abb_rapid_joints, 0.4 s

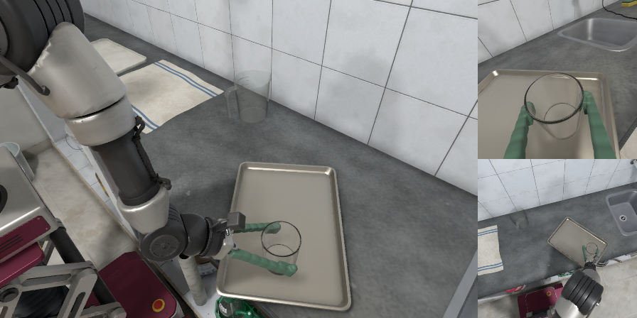R joints 50 54 -9 114 148 49 16, 468 -490 63, 70 -42 -58, -52 -85 0, 83. Torso joints 250. Camera 199 -685 632, 48 54 -69, 71 -70 -6
MoveAbsJ [49.7,54.3,-8.8,114.5,147.7,48.7,15.8], vmax, fine, tool0;
g_MoveTo 83.2;
Set_torso [250.5];

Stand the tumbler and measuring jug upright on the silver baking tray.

MoveAbsJ [50.2,54.7,-8.2,114.2,147.9,48.6,15.2], vmax, fine, tool0;
g_MoveTo 73.8;
